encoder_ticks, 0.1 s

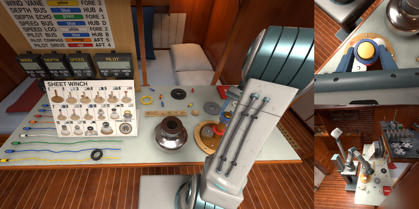R joints 19 20 -17 105 10 93 4, 355 -163 189, -43 43 -79, 70 71 0, 48. Torso joints 556. Base. Head -1 47. Camera 3 149 647, 68 -1 -73, -1 -100 0
2266,2274,1850,3247,2164,3111,2094,48,556,0,0,2048,2039,2585

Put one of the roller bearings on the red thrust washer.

2270,2309,1854,3276,2173,3047,2080,38,556,0,0,2048,2039,2585
